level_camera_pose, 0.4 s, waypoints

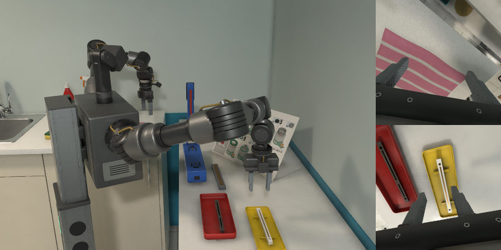R 238 628 1132, -1 100 1, 100 1 2, 48. L -238 583 1945, 0 100 0, 41 0 -91, 110. Camera 1618, -1 33 94, 100 2 0
R560657533499600501600501502048 L441646736500600500541500409110

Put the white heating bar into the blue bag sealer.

R563657533500600500600500502051
